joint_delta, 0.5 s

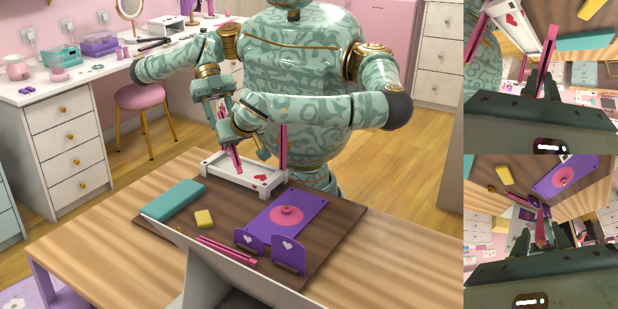R joints 89 32 -63 126 -136 88 6, 458 23 1022, 35 61 -71, -86 50 1, 44. L joints 105 35 -88 90 160 -90 137, 481 63 987, -36 -61 -71, 87 -50 0, 15. Torso joints 229. Base. Camera 1234 686 1501, -67 -56 -49, -61 79 -5

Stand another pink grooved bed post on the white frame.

R502499499502497502502456 L500500500500500500500485 B500500500
